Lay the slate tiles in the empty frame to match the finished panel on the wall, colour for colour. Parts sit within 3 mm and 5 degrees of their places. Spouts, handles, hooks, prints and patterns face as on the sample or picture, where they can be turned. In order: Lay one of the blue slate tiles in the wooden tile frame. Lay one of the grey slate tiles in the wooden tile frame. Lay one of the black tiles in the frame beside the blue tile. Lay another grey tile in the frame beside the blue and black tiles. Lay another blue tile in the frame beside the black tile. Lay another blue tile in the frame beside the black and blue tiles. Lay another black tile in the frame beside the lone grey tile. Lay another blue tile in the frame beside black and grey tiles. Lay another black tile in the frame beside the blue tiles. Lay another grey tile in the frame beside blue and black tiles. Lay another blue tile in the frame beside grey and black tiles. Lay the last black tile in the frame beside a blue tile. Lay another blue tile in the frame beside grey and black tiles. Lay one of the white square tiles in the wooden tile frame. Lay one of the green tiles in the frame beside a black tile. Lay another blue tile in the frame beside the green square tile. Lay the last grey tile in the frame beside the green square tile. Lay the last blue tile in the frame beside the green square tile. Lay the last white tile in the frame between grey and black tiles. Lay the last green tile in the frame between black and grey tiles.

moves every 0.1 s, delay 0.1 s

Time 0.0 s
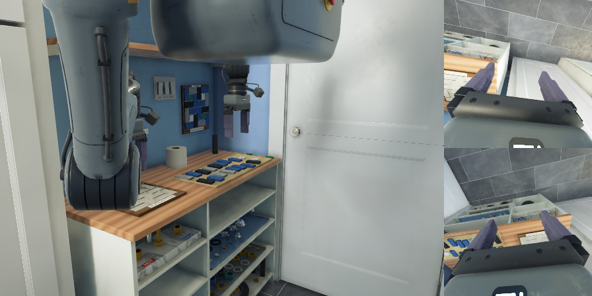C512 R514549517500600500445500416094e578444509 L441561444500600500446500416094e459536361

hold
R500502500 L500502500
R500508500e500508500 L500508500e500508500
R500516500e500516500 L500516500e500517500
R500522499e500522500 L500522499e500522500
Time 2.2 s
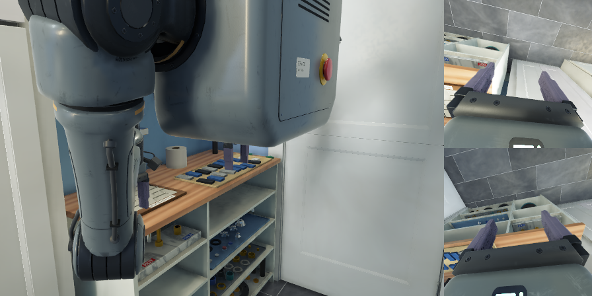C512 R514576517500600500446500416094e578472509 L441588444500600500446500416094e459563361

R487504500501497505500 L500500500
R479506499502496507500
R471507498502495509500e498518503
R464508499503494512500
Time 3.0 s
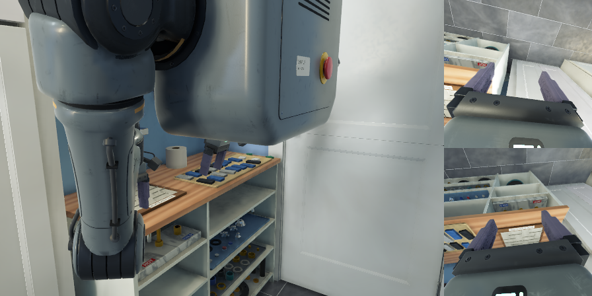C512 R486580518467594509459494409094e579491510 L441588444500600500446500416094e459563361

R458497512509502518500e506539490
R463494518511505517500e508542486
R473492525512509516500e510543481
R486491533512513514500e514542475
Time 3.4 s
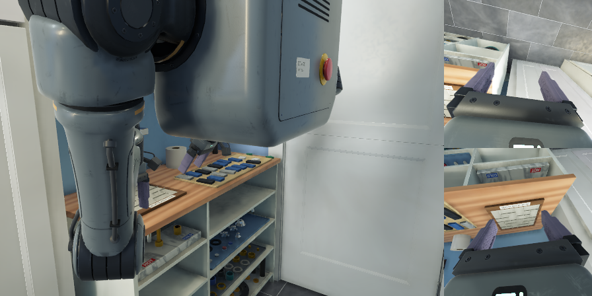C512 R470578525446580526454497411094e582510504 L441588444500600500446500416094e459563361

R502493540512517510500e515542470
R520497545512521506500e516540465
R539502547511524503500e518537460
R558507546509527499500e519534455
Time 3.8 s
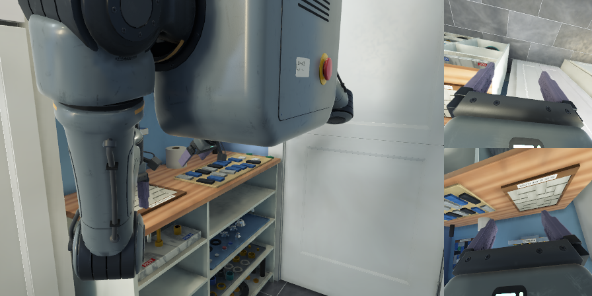C512 R478577544451568554429506429094e589527489 L441588444500600500446500416094e459563361

R577512541507529494500e518529452
R592517532504530491500e517524450
R604521520501531488500e517519449
R613521507498531486500e515513449
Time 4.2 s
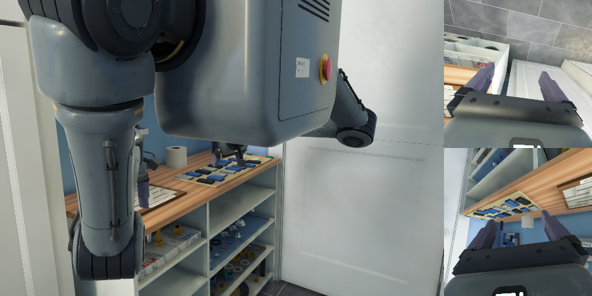C512 R517584558489568572408520467094e596538467 L441588444500600500446500416094e459563361

R617520494495530485500e514507450
R617518482493529485500e513503453
R611515471492528486500e512499456
R602511462492525487500e510496459
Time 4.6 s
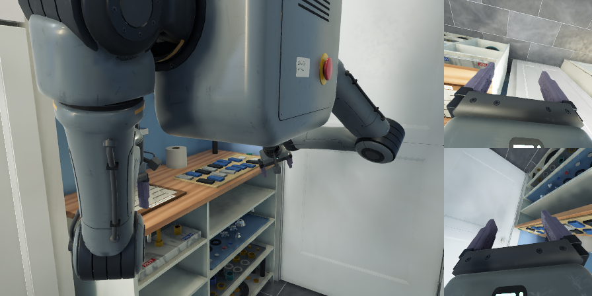C512 R567592551533573560408539505094e601541445 L441588444500600500446500416094e459563361

R592506457491523488500e509493463
R581503455491521489500e508492469
R568500458492518491500e506492473
R554498462493515493500
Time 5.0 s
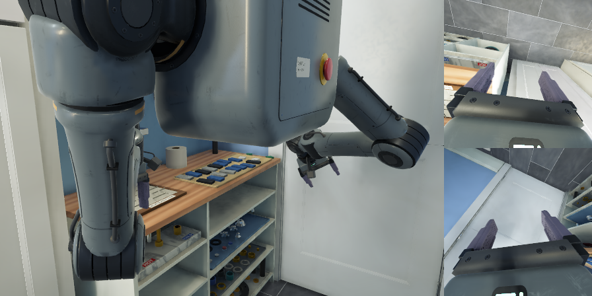C512 R600594533558572538418553524094e603540432 L441588444500600500446500416094e459563361

R541497468494512495500
R528497477496508496500
R516498486498505498500
R507499495499502499500
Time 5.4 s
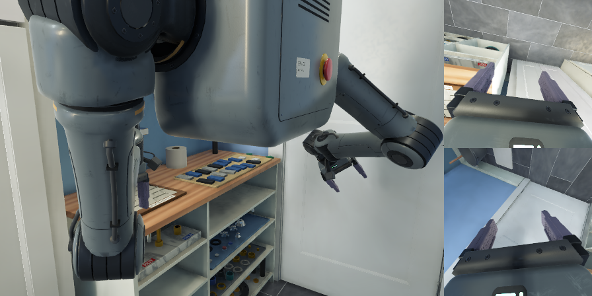C512 R616593521567570523427560531094e604537423 L441588444500600500446500416094e459563361

hold
hold
hold
hold
B499497504
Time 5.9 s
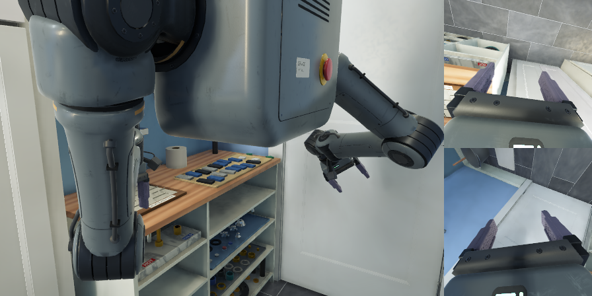C512 R617593520568570522427561532094e604537423 L441588444500600500446500416094e459563361

B496492511
B492485520
B489478530
B486471539
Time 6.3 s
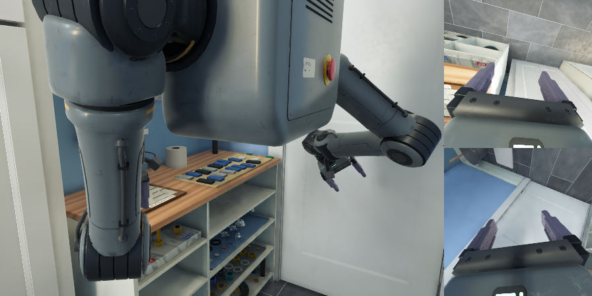C512 R615593527567570525426561528094e608537431 L443588443500600500449500414094e466563361

B483464546
B481459553
B479454561
B478450566
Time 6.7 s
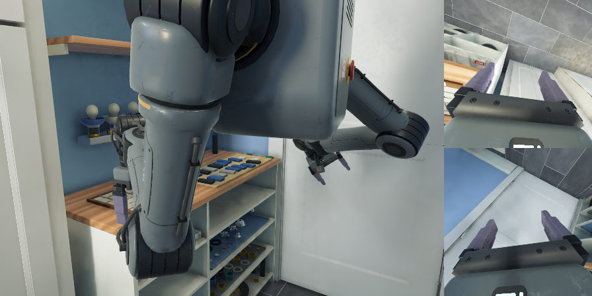C512 R607593551562570535422561517094e614537457 L449588442500600500463500407094e486563365

B477446571
B475443575
B474440578
B474439579
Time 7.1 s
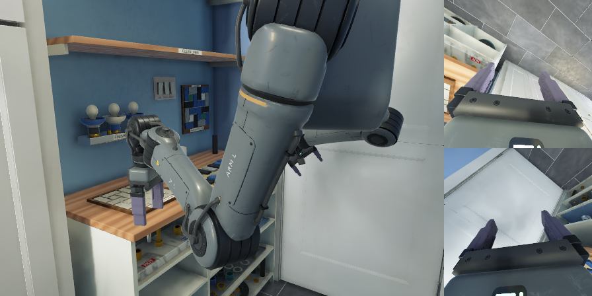C512 R590593578555570546421561502094e616537484 L457588442500600500481500402094e505563372

B474439580
B474440580
B475441578
B476443574
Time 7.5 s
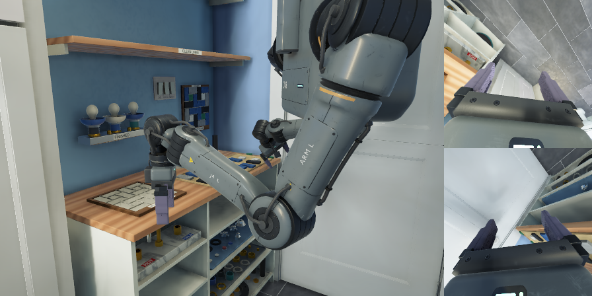C512 R559593612540570559423561480094e607537532 L468588444500600500509500400094e536563392

B476446571
B478450566
B480454560
B481459554
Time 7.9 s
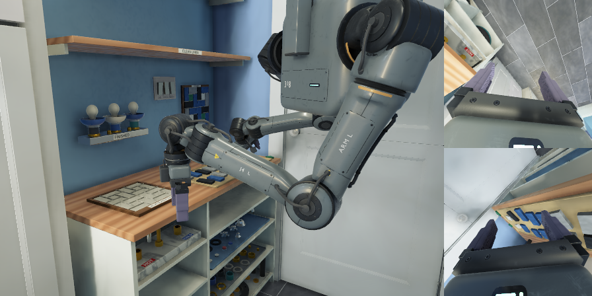C512 R529593631527570566429561464094e594537563 L475588448500600500530500405094e552563410

B483465547
B486471539
B490478530
B493485521
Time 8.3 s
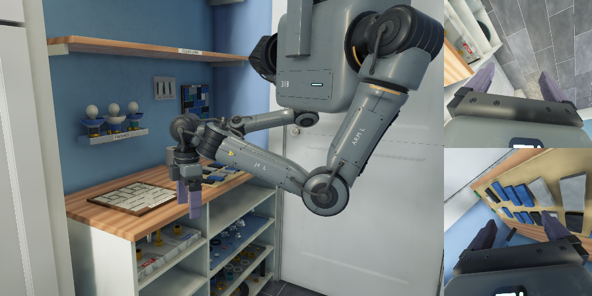C512 R508592640517570569435561455094e583537579 L480588451500600500543500410094e560563423

B496491512
hold
hold
hold
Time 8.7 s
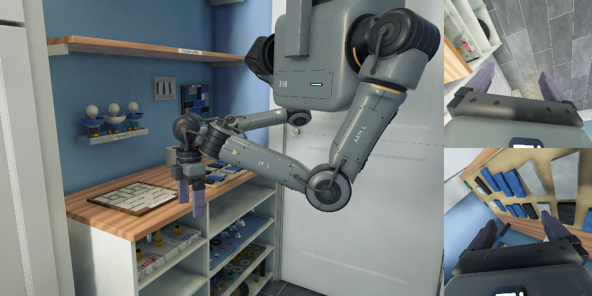C512 R502592642515570570436561453094e580537582 L480588451500600500545500411094e561563425

hold
hold
hold
hold
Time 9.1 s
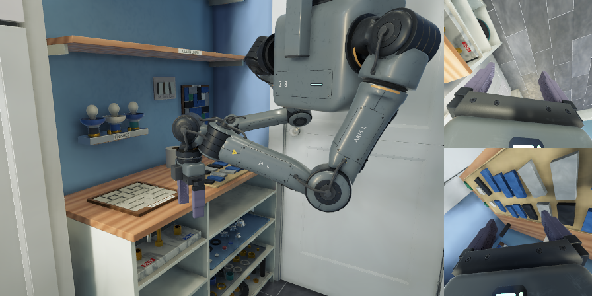C512 R502593641515570570436561453094e580537582 L480588451500600500545500411094e561563425

R503502504496499501460 L504504496501500500500
R508504509492498502460 L509510490502500500500
R516509514489496503460 L518516482503499501500
R521511520487495504500 L524520476504498501500
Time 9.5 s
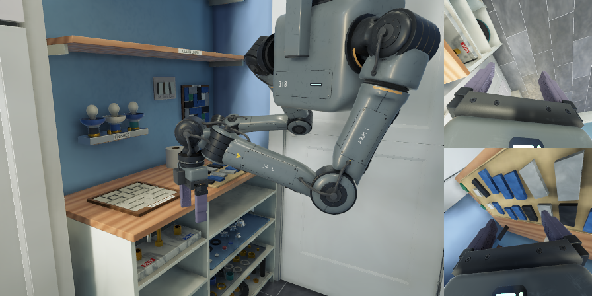C512 R505594644512576564436555446093e580544573 L483591448500600502545502411094e564564425

R526513523487496504460 L526521475503498501500
R528514526487496504500 L526520475502499501500
R530513528486496504500 L529519474502499501500
R531513528486496504500 L532518472501499501500
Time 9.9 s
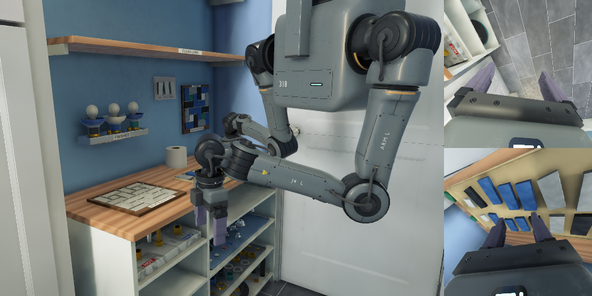C512 R518601656501590544437535430054e551566550 L496601435498600507548508412094e585569423

R530513529486495504500 L534517471499499501500
R530513529486495504500 L536515471498499501500
R527511526486496503500 L537512471497500501500
R524509522486496503500 L538510470496501501500
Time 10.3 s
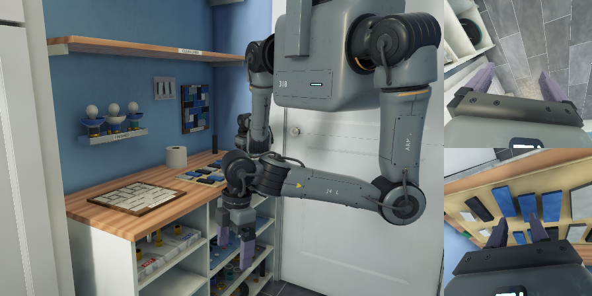C512 R531607667492597523441514420045e537561568 L512607422496600505548507413094e603569421

R517506516488496503500 L538508469495501501500
R511505511491497503500 L538505470495501500500
R505506506495499501500 L539502470494502500500
R502506502498500500500 L538499471493503500500
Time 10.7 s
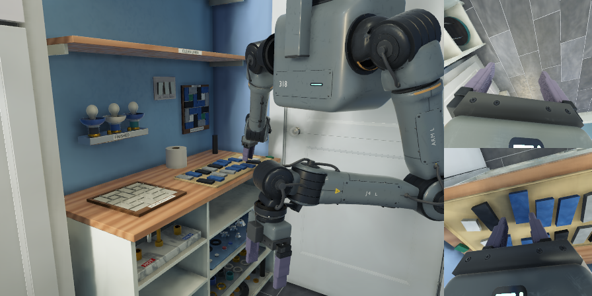C512 R536610673487599509445500417045e538553581 L529609409494600498546501411094e621564419

R501504499 L530498477494503500500
L520498484496502500500
L510499493
R499500501
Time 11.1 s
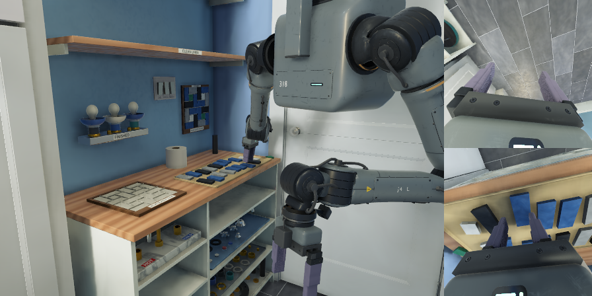C512 R536611672487599508445500417045e538553581 L539608402494599492543495410094e631560418

L500500500
hold
R500500499
R501501494
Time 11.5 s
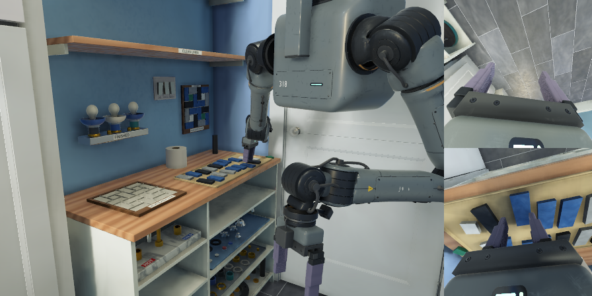C512 R536611672488599508445500417045e539553581 L539608401494600492543495410094e631560417

R501503489
R501505491
R501506497
R500507501
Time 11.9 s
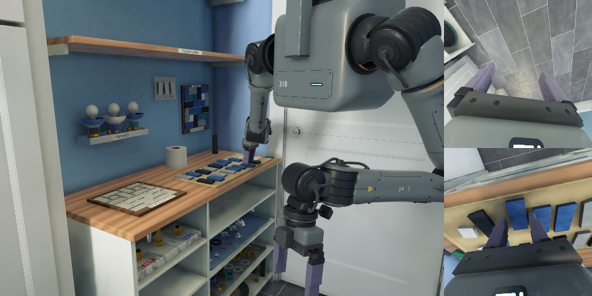C512 R537613669488599508445500417045e538555578 L539608401494599492543495410094e631560417

R500508500
R500506499
hold
R500500501
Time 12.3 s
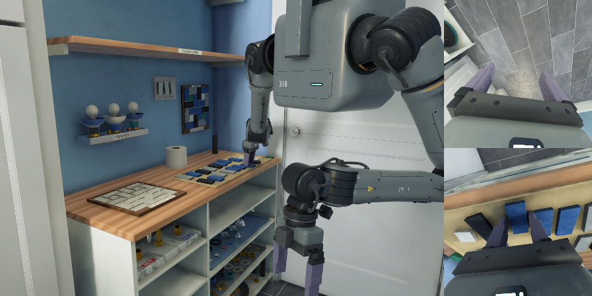C512 R537616669488599508445500417045e539555578 L539608401494600492544495410094e631560417

R500500501500500500460
R500500500500500500460
R500500500500500500460
R500500500500500500460
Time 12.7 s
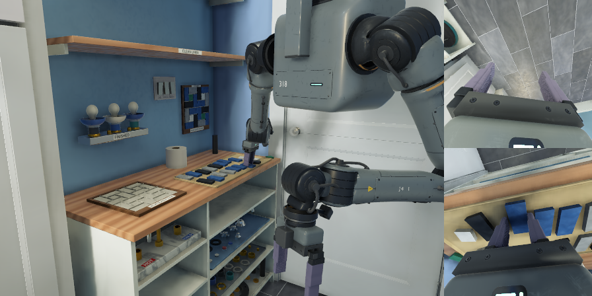C512 R537616669487599508444500417036e539555578 L539608401494600492544495410094e631560417

hold
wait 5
R500492500
R499485499
R493484497500497500500
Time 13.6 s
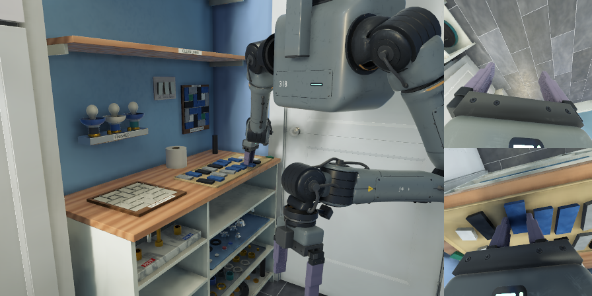C512 R537612669488599508445500417036e538555578 L539608401494600492544495410094e631560417

R486487493500493500500
R476489487500490500500
R467492481500488500500
R460495477500487500500
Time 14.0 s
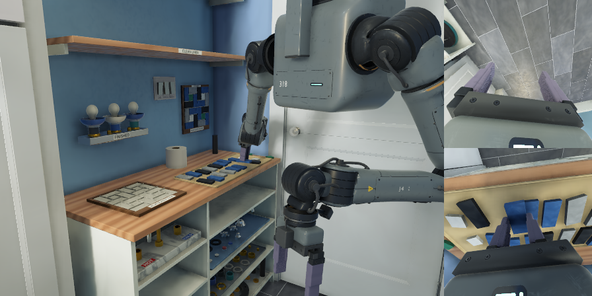C512 R527607664487599507457500410036e530557574 L539609402494600492544495410094e631560417

R457497474499487500500
R456499472499488500500
R456500471500488500500
R457500470500487500500
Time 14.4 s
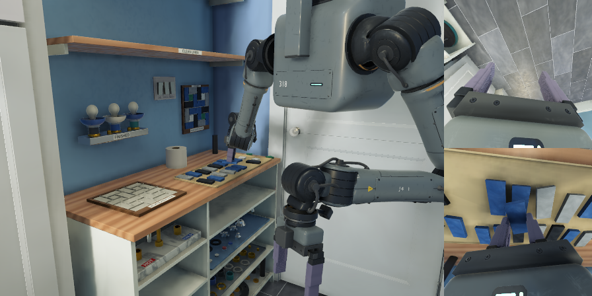C512 R507607652486599504475501403036e519560565 L539609402494599492544495410094e631560417

R458500470500487500500e477501481
R458500470500487501500e478500481
R459500468499487501500
R459500466499487500500
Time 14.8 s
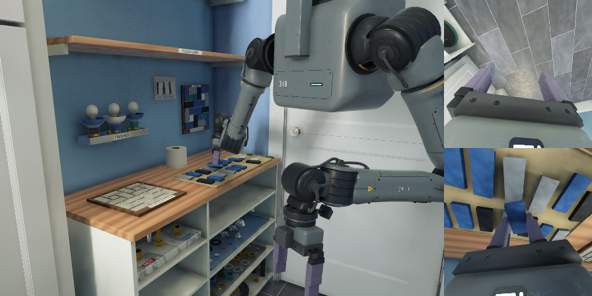C512 R489607638485599501495500400036e509561555 L539608402494599492543495410094e631560417

R460500466500487500500
R461500466500487500500
R462500465499487500500
R463500464499487500500
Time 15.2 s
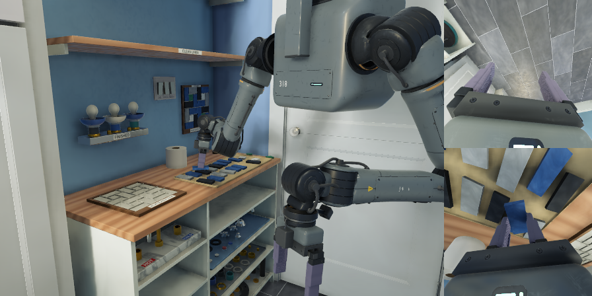C512 R471607623486599498515500401036e504561545 L539609401494600492544495410094e631560417

R464500463500487501500
R465500462500488501500
R465501462500488500500e492498482
R465500461500487500500e492498484
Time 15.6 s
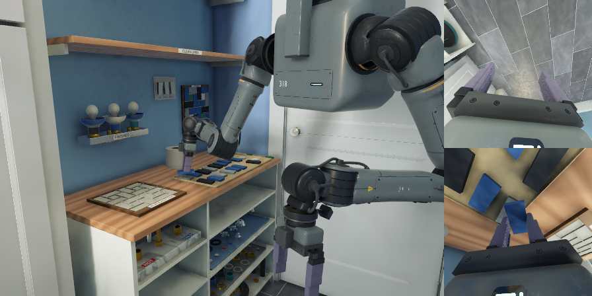C512 R456607606486599496533500406036e501561537 L539609401494600492544495410094e631560417

R466499461499487500500
R468500459499487500500
R469500458500487500500
R470500458500487500500
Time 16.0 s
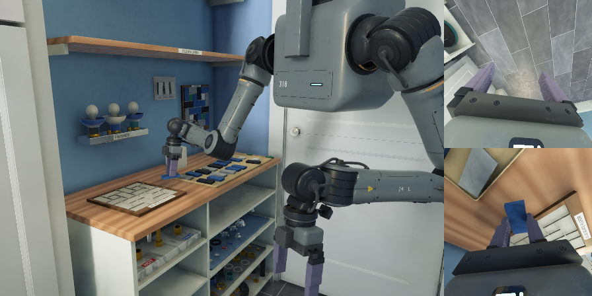C512 R441607588488599493552500414036e500561530 L539608401494600492544495410094e631560417

R470500458499487501500
R471500457499488501500
R472500456500488500500
R473501456500487500500
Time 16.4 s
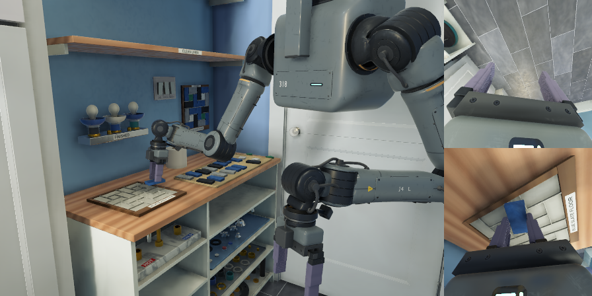C512 R430607571489599490565500424036e499561527 L539608401494600492543495410094e631560417

R474502456500487500500
R477503459500487501500
R481505465499487501500
R486507474499489500500
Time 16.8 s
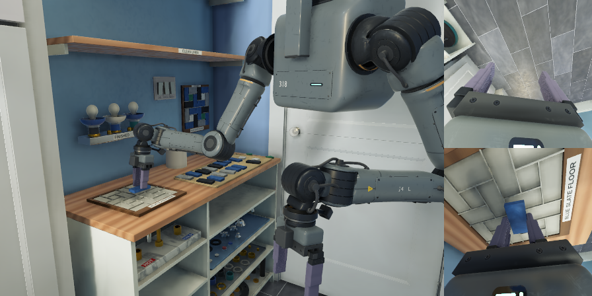C512 R418608551491599488581500441036e498560526 L539608401494600492544495410094e631560417

R490508483500492500500
R495508492
R500507497
R501504500
